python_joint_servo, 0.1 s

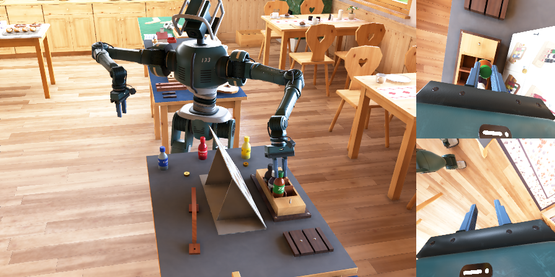R joints 117 74 -118 127 -85 84 -40, 348 -302 1061, 0 0 -100, 100 1 0, 38. L joints 103 65 -121 75 -95 56 43, 549 531 1003, 32 19 -93, 50 -87 0, 24. Torso joints 484. Base. Camera 1947 680 1904, -84 -28 -47, -32 95 1
right.servo_j([2.041, 1.298, -2.051, 2.220, -1.487, 1.472, -0.695])
right.gripper.move(0.038)
left.servo_j([1.796, 1.143, -2.114, 1.309, -1.663, 0.976, 0.758])
left.gripper.move(0.024)
torso.move(0.484)
base.move(0.000, 0.000, 0.000)

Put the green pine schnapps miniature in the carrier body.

left.servo_j([1.778, 1.139, -2.114, 1.302, -1.664, 0.959, 0.761])
left.gripper.move(0.001)
